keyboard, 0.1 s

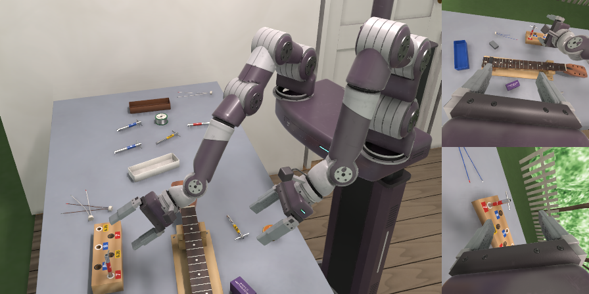R -263 886 906, -83 44 -34, -46 -89 0, 94. L 83 756 801, -76 64 -7, -10 -1 99, 94. Camera 1039, -1 56 83, 100 1 0

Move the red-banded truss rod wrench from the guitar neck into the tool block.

R> d7 r10 w4
